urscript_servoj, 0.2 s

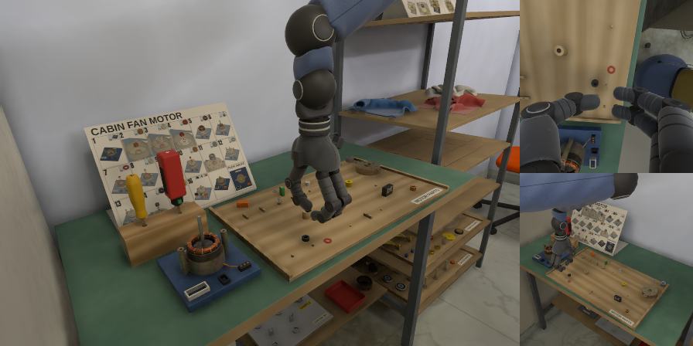R joints 94 33 -121 115 -62 -8 -13, 631 -146 93, 0 1 -100, -100 -3 0, 17, tips 0 -21 159, 15 19 160, -15 19 160. Torso joints 893. Base. Camera 193 266 445, 78 -50 -39, -56 -82 -7
servoj([1.6411, 0.5789, -2.1073, 2.0039, -1.0859, -0.1475, -0.2271])
rq_move(226)
set_thumb([0.000, -0.021, 0.159])
set_index([0.015, 0.019, 0.160])
set_middle([-0.015, 0.019, 0.160])
set_torso([0.893])
set_base([0.000, 0.000, 0.0000])

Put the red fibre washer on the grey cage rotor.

servoj([1.6099, 0.6058, -2.1296, 1.9977, -1.0669, -0.1819, -0.2635])
set_base([0.000, 0.000, -0.0004])
